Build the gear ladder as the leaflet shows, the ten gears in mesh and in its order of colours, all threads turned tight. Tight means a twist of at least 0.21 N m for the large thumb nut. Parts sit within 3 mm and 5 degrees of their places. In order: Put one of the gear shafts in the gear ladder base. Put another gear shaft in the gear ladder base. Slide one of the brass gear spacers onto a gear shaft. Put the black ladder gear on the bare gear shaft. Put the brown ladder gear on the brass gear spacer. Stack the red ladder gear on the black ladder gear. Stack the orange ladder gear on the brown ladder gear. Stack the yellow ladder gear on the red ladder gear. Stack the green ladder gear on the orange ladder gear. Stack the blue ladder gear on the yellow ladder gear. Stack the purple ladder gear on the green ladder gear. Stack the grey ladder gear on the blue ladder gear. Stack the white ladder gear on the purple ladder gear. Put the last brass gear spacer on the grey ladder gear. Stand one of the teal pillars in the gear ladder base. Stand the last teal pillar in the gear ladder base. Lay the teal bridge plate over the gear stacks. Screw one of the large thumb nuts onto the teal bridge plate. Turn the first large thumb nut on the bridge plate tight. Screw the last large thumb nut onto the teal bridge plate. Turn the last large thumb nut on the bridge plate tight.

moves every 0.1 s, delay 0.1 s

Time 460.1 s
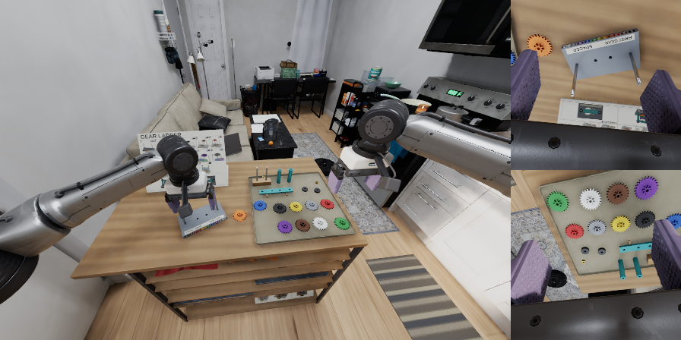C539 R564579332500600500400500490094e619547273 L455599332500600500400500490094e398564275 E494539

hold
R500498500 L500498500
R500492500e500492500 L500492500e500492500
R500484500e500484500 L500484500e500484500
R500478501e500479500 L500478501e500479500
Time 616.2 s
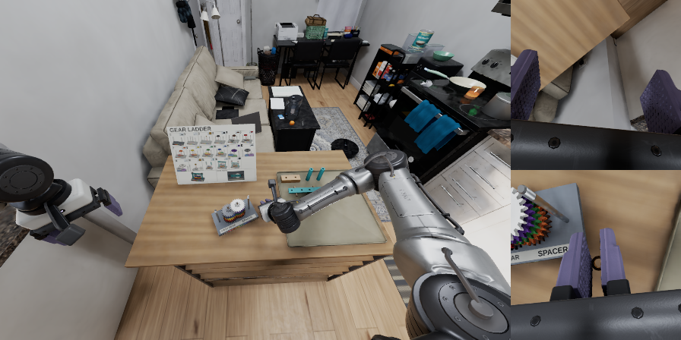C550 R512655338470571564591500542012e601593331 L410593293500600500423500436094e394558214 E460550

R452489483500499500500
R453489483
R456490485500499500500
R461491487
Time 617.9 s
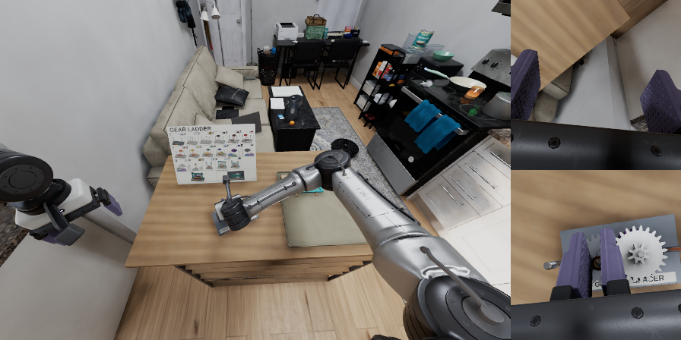C550 R475649339469571563590500545012e564597336 L410593293500600500423500436094e394558214 E460550

R500506500
hold
R500501500
hold
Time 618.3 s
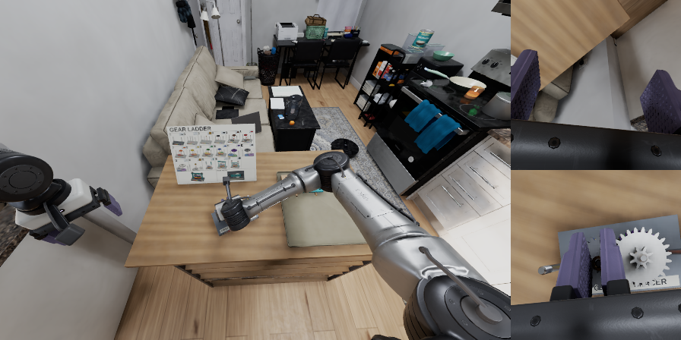C550 R475651339469571563589500545012e564598336 L410593293500600500423500436094e394558214 E460550

hold
R500504500
R500508500
R500509500
R500508499
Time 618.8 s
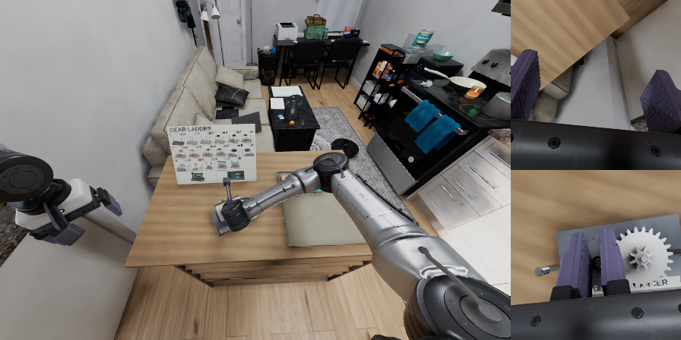C550 R475653339469571563590500545012e564599335 L410593293500600500423500436094e394558214 E460550

hold
R500501500
hold
hold
R500500501500500501510
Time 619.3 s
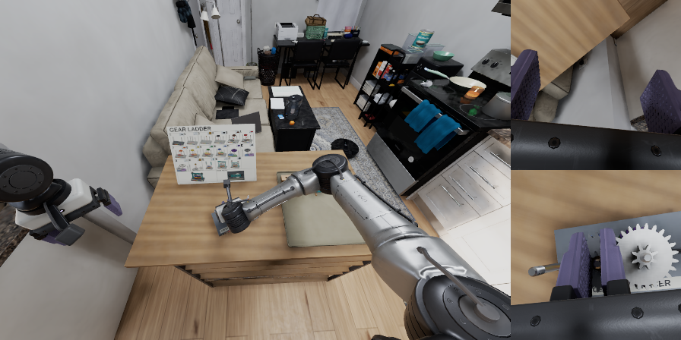C550 R475655339469571563589500545012e564600335 L410593293500600500423500436094e394558214 E460550

R500500501500500501509
hold
hold
hold
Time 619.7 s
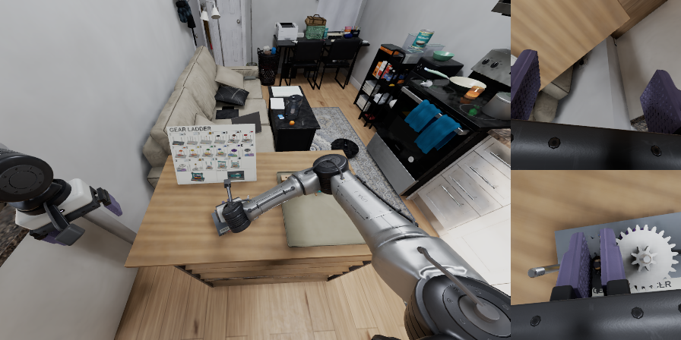C550 R475655339468570563589501545015e564601335 L410593293500600500423500436094e394558214 E460550

hold
R500495499
R500488499
R503479502500501499500
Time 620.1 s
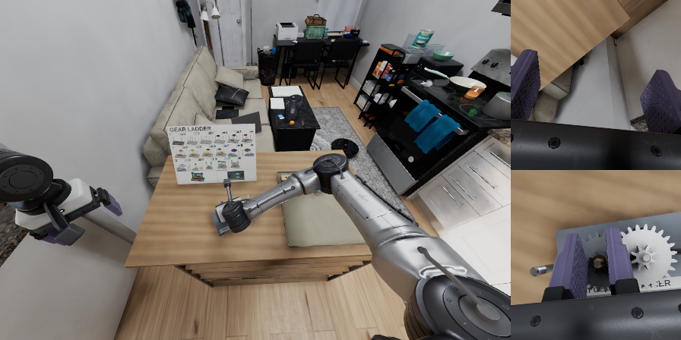C550 R475654339468570563589501545021e564600335 L410593293500600500423500436094e394558214 E460550

R509472505498503499500
R518471510496506498523
R528476515495508498500
R536484519494509497500
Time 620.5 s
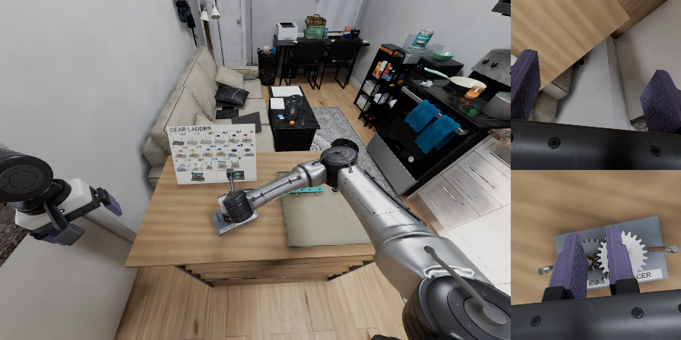C550 R480642342473574562592500539021e568594337 L410593293500600500423500436094e394558214 E460550

R541494522494509497500
R544502523494509498500
R545507523493509498500
R545509523493509498500
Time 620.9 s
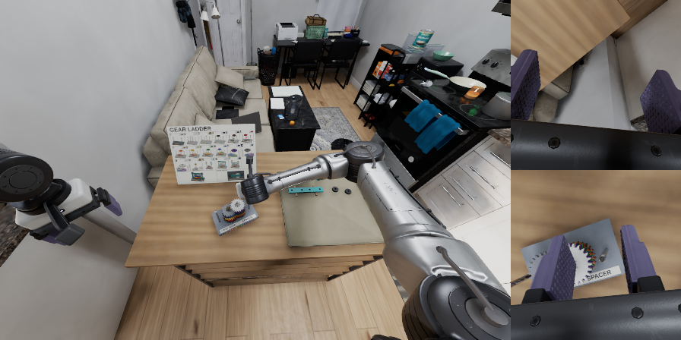C550 R499640351484580558597500526044e583589337 L410593293500600500423500436094e394558214 E460550

R544510523494509499500e534490493
R544510523494509499500
R545509523494509499500
R545510523493509499500
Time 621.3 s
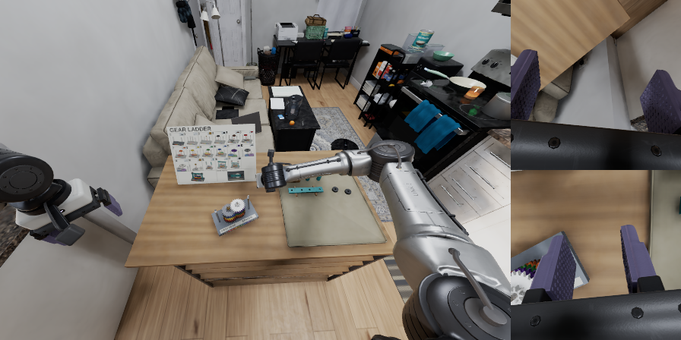C550 R518645361493586551599500513044e599586334 L410593293500600500423500436094e394558214 E460550

R545510523493508499500
R545510523494508500500
R546510524494509500500
R546510524494509500500
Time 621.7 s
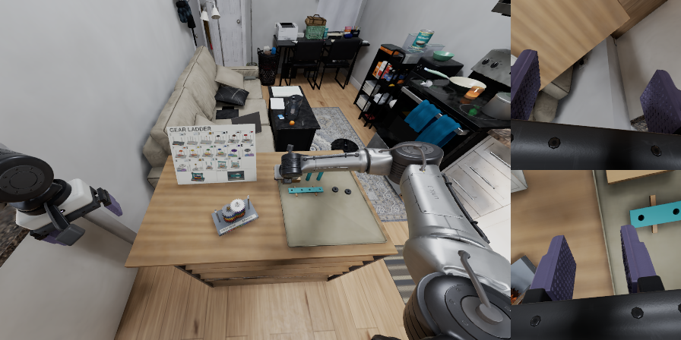C550 R536649370499590544600501502044e611583329 L410593293500600500423500436094e394558214 E460550

R545510523494509500500
R546510523494508500500
R546509523494508501500
R544509522494508501500
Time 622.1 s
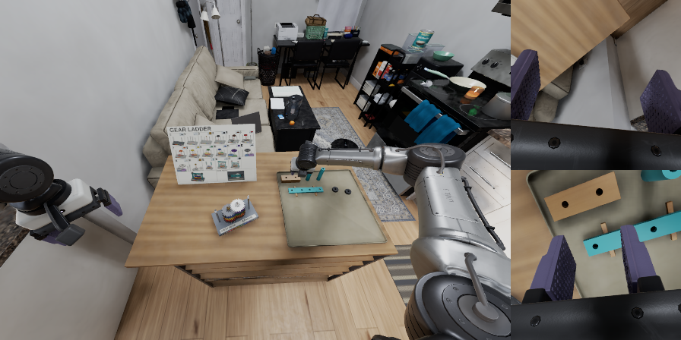C550 R556653380504594535599500488044e619580325 L410593293500600500423500436094e394558214 E460550

R540509520494508501500
R531507516496506501500
R521504510498504500500
R511502505499502500500
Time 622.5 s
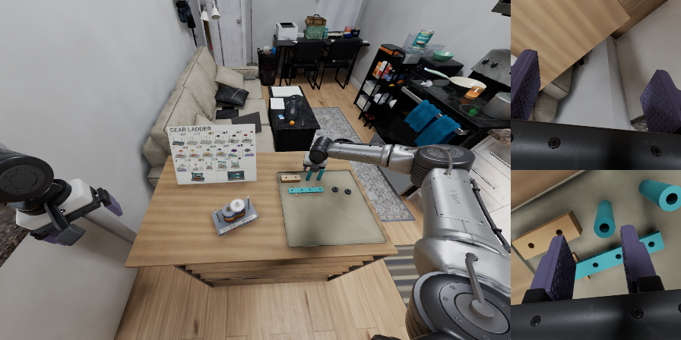C550 R574657389506596526597501477044e623580323 L410593293500600500423500436094e394558214 E460550

R504501502
hold
hold
R499506500500500499484
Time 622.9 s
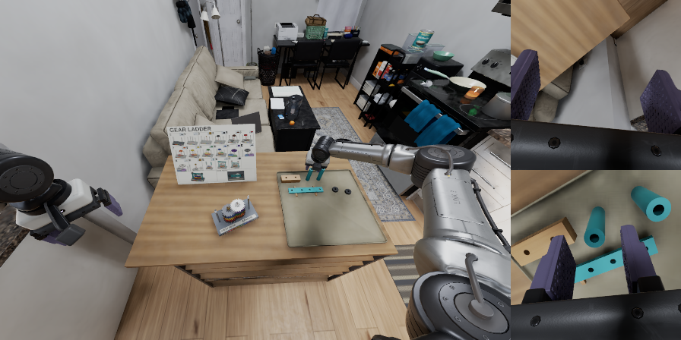C550 R576657390506597525597501475044e623580322 L410593293500600500423500436094e394558214 E460550

R499511500
R499515500
R500515500e493502505
R500513500499499500500e494502504
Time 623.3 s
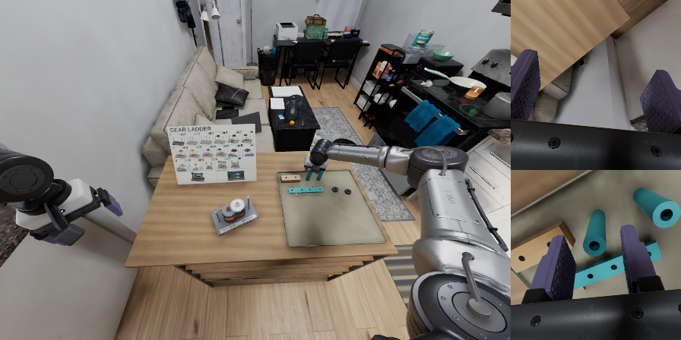C550 R576662390507597525597500475041e621581323 L410593293500600500423500436094e394558214 E460550

R499508501
R500504500500500500500
R500501500
hold
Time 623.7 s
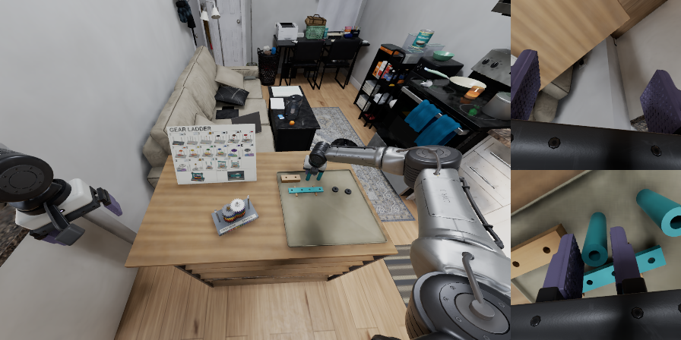C550 R576665390506597525597500476028e620582324 L410593293500600500423500436094e394558214 E460550

R500500500500500500472
hold
hold
hold
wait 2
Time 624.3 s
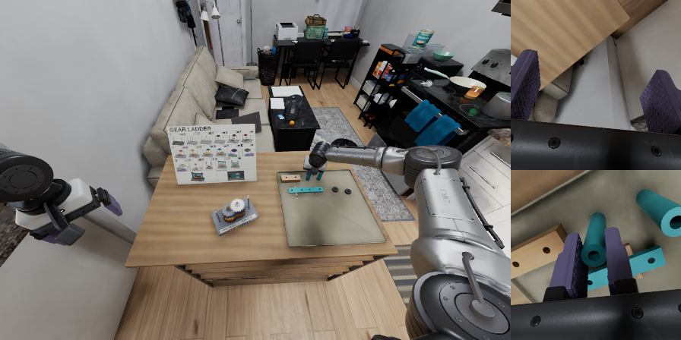C550 R576665390506597525597500476020e620582324 L410593293500600500423500436094e394558214 E460550

R500499500
R500491500
R500482500
R500472500
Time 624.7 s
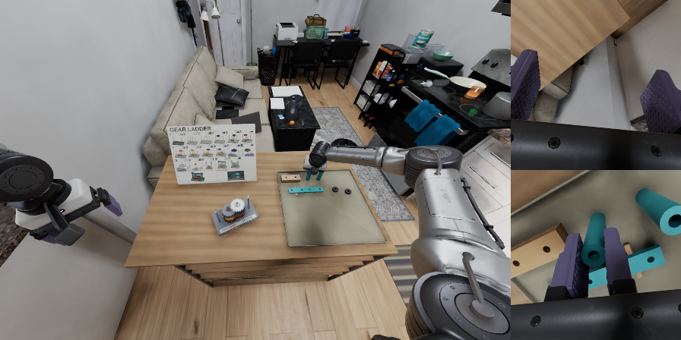C550 R576664390506597525597500476018e620581324 L410593293500600500423500436094e394558214 E460550

R499467500
R495467498500502500500
R490471495500503500500
R479479490500505500500
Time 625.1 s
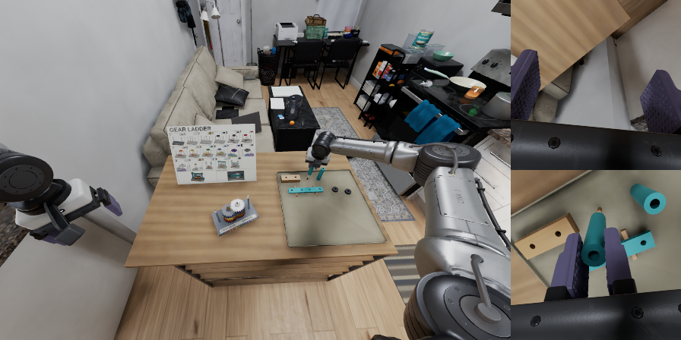C550 R575651390507597525597500475018e624577322 L410593293500600500423500436094e394558214 E460550

R468485484500508500500
R459488479500509500500
R455490478500510500500
R453491477499510500500e475503515
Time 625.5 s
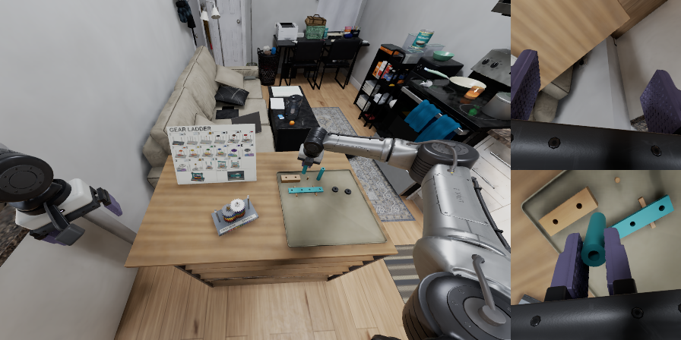C550 R562643383509597525594500465018e621577324 L410593293500600500423500436094e394558214 E460550

R453492477499510500500
R454492477500510500500
R454493476500510500500
R454492476500510500500
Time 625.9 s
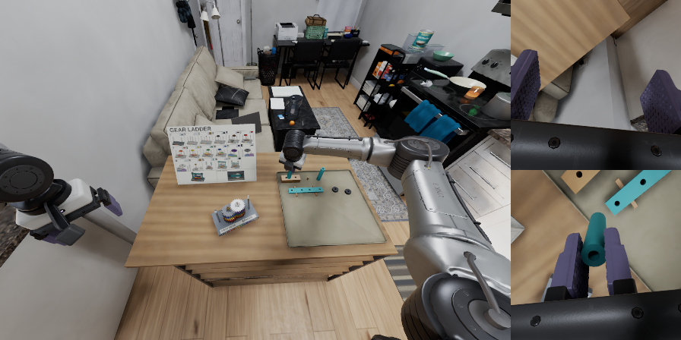C550 R542639373513597522587500451018e609579331 L410593293500600500423500436094e394558214 E460550

R454492477500510500500
R453492477500510500500e461504512
R453492477500510500500e458502511
R454492477500510500500e456502509
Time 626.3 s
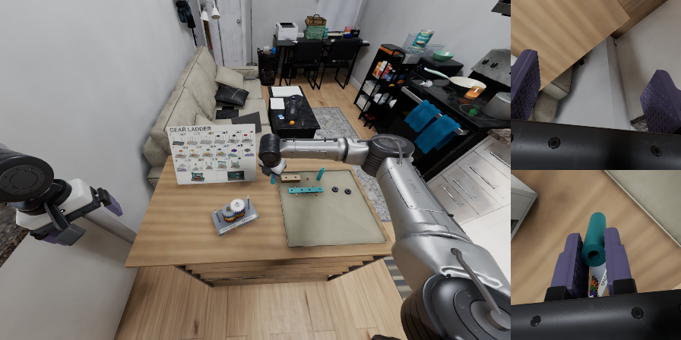C550 R521636363516597521578500438018e593582336 L410593293500600500423500436094e394558214 E460550

R454492476499510500500
R454493476499509500500
R454492477500509500500
R453492477500510500500
